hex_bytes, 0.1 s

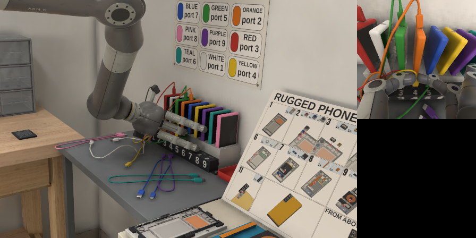R 20 406 1226, 78 43 46, 53 -6 -84, 1, tips 0 -13 156, 30 120 161, 0 11 159, -30 120 161. Base. Camera 473, 1 29 96, 100 -4 0

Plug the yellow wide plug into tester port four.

7FA7FF8047F67FA801FED80080080080080E7F4800800800800800800800800800
